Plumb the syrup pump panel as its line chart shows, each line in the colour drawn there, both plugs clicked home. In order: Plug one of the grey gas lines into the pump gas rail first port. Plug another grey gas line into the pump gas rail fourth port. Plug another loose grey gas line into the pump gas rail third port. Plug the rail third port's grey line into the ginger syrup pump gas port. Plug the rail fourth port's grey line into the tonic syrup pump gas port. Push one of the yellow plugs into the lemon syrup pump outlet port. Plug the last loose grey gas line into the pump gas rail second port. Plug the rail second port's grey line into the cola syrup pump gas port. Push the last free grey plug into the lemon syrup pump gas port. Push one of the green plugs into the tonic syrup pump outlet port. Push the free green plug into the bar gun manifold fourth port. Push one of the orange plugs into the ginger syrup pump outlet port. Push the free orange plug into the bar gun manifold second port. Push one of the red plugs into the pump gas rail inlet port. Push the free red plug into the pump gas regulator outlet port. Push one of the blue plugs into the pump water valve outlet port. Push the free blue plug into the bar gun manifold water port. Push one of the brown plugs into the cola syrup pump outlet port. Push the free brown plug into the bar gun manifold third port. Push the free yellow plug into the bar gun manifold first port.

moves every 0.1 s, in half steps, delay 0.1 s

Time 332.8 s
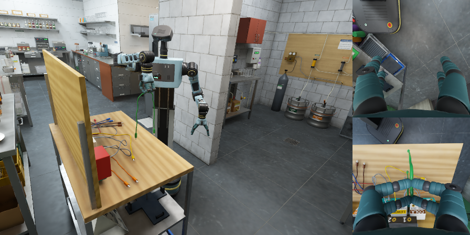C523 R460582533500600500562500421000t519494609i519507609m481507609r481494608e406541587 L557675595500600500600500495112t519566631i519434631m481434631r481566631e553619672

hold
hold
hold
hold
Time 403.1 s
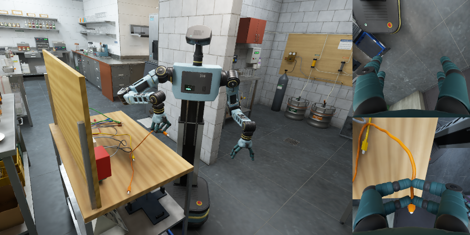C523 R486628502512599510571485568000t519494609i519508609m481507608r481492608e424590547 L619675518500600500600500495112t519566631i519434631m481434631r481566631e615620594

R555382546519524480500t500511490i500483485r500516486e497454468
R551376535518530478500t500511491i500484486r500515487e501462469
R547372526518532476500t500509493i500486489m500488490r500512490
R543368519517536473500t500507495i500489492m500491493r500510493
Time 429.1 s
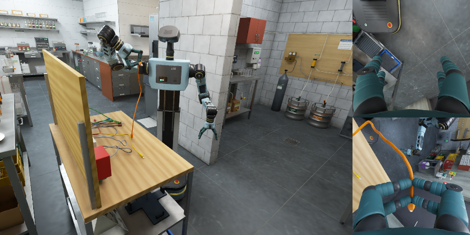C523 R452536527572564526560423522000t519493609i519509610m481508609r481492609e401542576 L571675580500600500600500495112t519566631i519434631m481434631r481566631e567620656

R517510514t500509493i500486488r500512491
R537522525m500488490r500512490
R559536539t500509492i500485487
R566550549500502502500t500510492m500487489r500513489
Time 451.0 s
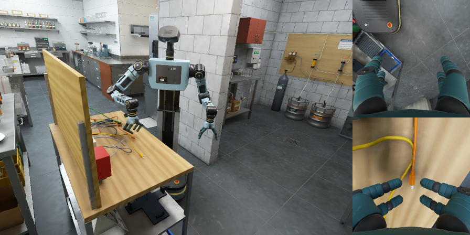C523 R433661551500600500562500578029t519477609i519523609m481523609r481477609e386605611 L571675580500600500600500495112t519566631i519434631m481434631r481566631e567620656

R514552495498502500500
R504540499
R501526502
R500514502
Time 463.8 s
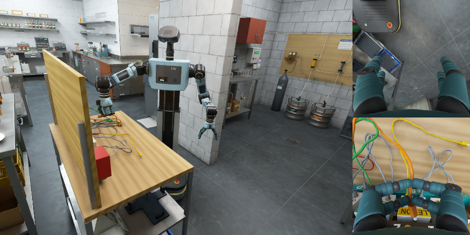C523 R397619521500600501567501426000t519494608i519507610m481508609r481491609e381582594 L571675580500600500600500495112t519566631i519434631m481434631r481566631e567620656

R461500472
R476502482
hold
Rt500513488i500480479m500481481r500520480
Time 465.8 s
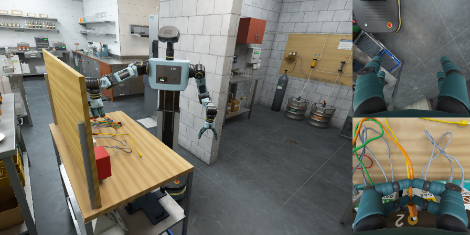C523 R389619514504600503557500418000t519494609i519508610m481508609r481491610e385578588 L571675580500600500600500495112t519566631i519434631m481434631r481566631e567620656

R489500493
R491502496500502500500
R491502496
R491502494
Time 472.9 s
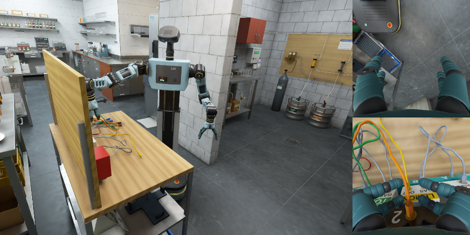C523 R386620509508599506551500414030t519476611i519523611m481522610r481477610e392574581 L571675579500600500600500495112t519566631i519434631m481434631r481566631e567620656

Rm500502500
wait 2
R501498502
hold
R501496502
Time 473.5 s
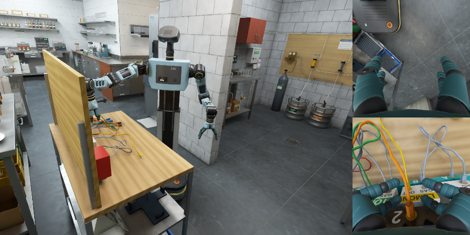C523 R385620509509599506551501414036t519474611i519526611m481526611r481474611e391574582 L571675580500600500600500495112t519566631i519434631m481434631r481566631e567620656

R501494504
R503488505
R506476508498500501500
R514464518493502502500
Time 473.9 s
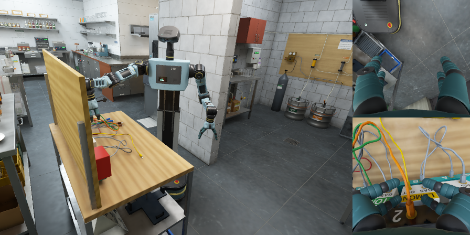C523 R386619509508599506551501414036t519474611i519526611m481526611r481474611e391574582 L571675580500600500600500495112t519566631i519434631m481434631r481566631e567620656

R534460539484504508500
R551462562474506514500
R564468583462508520500
R567472596456510522500
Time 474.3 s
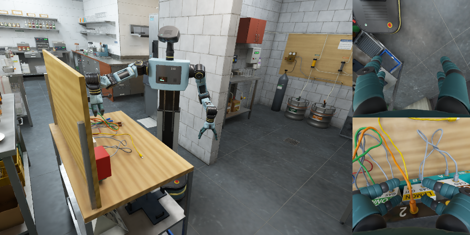C523 R391613515502600495549495413036t519474611i519526611m481526611r481474611e384578589 L571675579500600500600500495112t519566631i519434631m481434631r481566631e567620656

R555480587454510520500
R535488568459508517500
R516494545466504512500
R506498528475502508500
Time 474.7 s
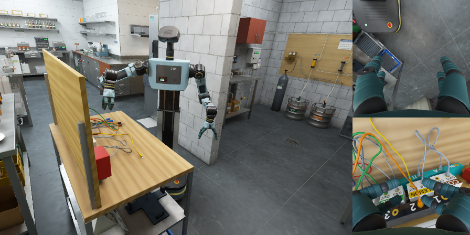C523 R398609528489595469546478414036t519474611i519526611m481526611r481474611e372583607 L571675580500600500600500495112t519566631i519434631m481434631r481566631e567620656

R502500517
hold
R503498505498500500500
R501498502
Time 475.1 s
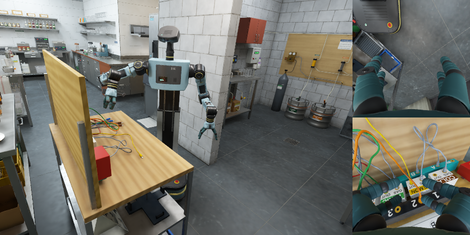C523 R398609530486591462546472416036t519474611i519526611m481526611r481474611e369581614 L571675580500600500600500495112t519566631i519434631m481434631r481566631e567620656

hold
hold
Re505508497
R501498502e516534494
Re531562489
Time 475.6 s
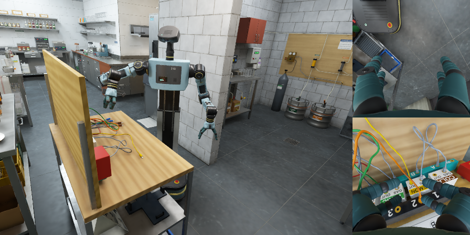C523 R398609530486591461546471416036t519474611i519526611m481526611r481474611e369582614 L571675580500600500600500495112t519566631i519434631m481434631r481566631e567620656

Re549584485
Re562592482
Re573592480
Re577584478
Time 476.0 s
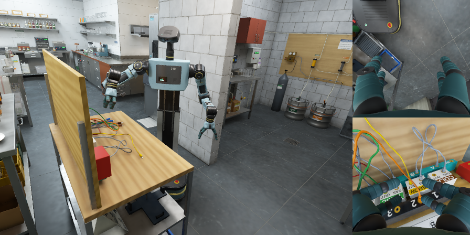C523 R399609530487591461546471416036t519474611i519526611m481526611r481474611e375593612 L571675580500600500600500495112t519566631i519434631m481434631r481566631e567620656

Re562560482
hold
hold
hold
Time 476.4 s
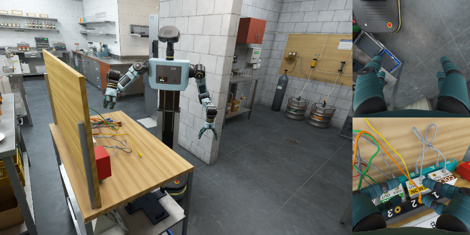C523 R399609530487591461546471416036t519474611i519526611m481526611r481474611e385604609 L571675580500600500600500495112t519566631i519434631m481434631r481566631e567620656

hold
R486500523500508500500e479490520
R468502546502518500500e455476543
R446504578502532500500e425454579
R428504602504542499500e411430606
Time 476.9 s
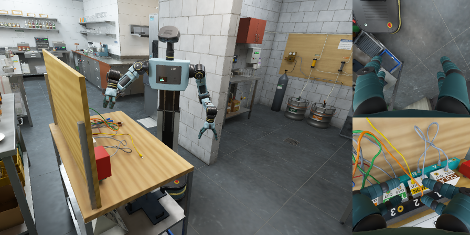C523 R397609533485591462543471414036t519474611i519526611m481526611r481474611e383603612 L571675579500600500600500495112t519566631i519434631m481434631r481566631e567620656

R416504618505548497500e412414627
R415502623505550497500e434416630
R417502622505550497500e464442625
R419502622507550498500e490470617
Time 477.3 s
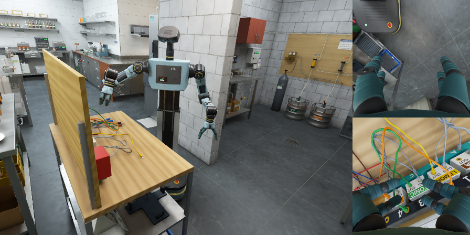C523 R383611550477592468520472406036t519474611i519526611m481526611r481474611e369592632 L570675580500600500600500495112t519566631i519434631m481434631r481566631e567620656

R417504622507552496500e505484614
R411506623507554496500e516486613
R405512619506556493500e527496603
R400520616506558493500e538512589
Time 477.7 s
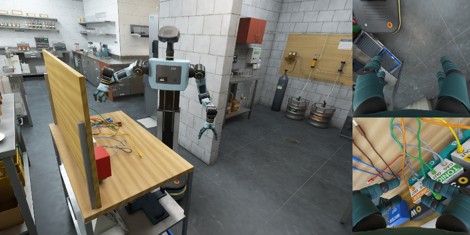C523 R371611568473593476495474404036t519474611i519526611m481526611r481474611e369589651 L571675580500600500600500495112t519566631i519434631m481434631r481566631e567620656

R397530611505560489500e544526572
R394538606502562484500e546530556
R393544604500562482500
R392550599498562481500
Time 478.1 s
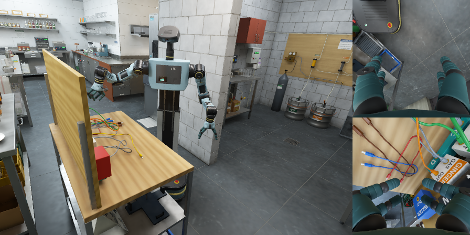C523 R355615586473595487464477410036t519474611i519526611m481526611r481474611e376592665 L571675580500600500600500495112t519566631i519434631m481434631r481566631e567620656

R397566586499558479500
R407586570501550480500
R425612539503536478500
R443628515505524479500
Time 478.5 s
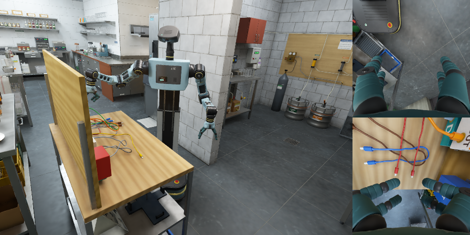C523 R335626603483598494430484430036t519474611i519526611m481526611r481474611e381596668 L571675580500600500600500495112t519566631i519434631m481434631r481566631e567620656

R460622496507514481500
R471606491506508485500
R481580491503504488500
R487558493502502492500e487500476
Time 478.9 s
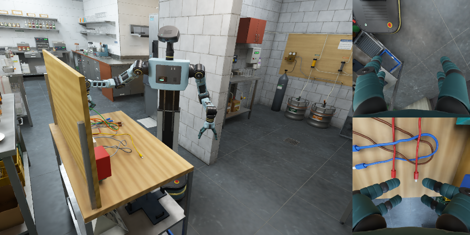C523 R327646604495600499422496438036t519474611i519526611m481526611r481474611e379597663 L570675580500600500600500495112t519566631i519434631m481434631r481566631e567620656

R495536497501502496500
hold
hold
R501500502
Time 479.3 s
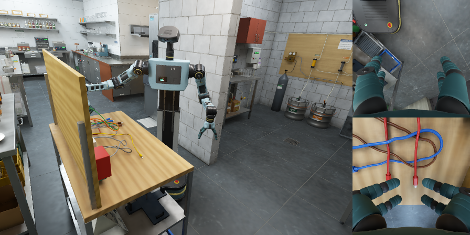C523 R326653603499600500421500439036t519474611i519526611m481526611r481474611e377597660 L570675580500600500600500495112t519566631i519434631m481434631r481566631e567620656

hold
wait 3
R502498499
hold
hold
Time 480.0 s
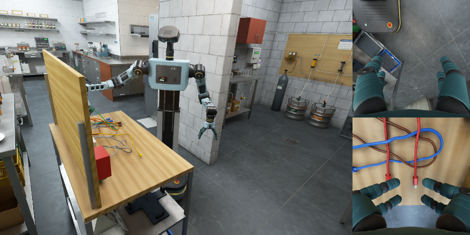C523 R325654603499600500421499439036t519474611i519526611m481526611r481474611e377597660 L570675580500600500600500495112t519566631i519434631m481434631r481566631e567620656

hold
R502514492495498495500t500504498i500496498m500496498r500504498
R504530484490496491500t500510498i500490498m500490498r500510498
R504550474483494486500t500502499i500498499m500498499r500502499
R506560468479494483500t500507496i500488494m500488494r500512494
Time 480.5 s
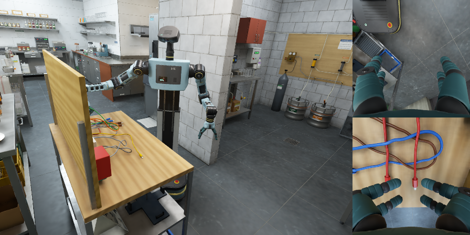C523 R326656601501600498422500438029t519478610i519523609m481523609r481477609e377598658 L570675580500600500600500495112t519566631i519434631m481434631r481566631e567620656

R504562474483496486500t500502498i500497498m500497498r500503498
R504556483t500509495i500488493m500488493r500512493
R504546493495498497500t500502502i500500503m500500503r500500503
R503534497t500503499i500496499m500495499r500505499
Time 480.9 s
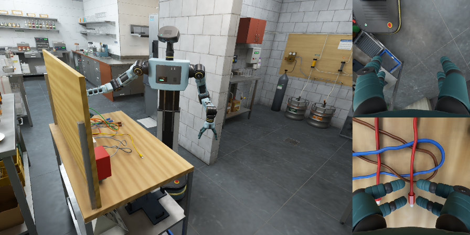C523 R326666597510599489423501436015t519484607i519515606m481515606r481485606e377601653 L570675580500600500600500495112t519566631i519434631m481434631r481566631e567620656

R502524500t500498503i500504504m500504504r500496504
R502514500
hold
hold
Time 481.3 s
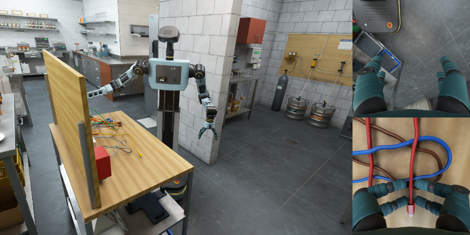C523 R326671596511599488424501435012t519485608i519514607m481513607r481487607e378602651 L570675580500600500600500495112t519566631i519434631m481434631r481566631e567620656

hold
hold
Rt500505499i500495500m500495500r500505500
Rt500505500
Rt500505500i500495500m500495500r500505500
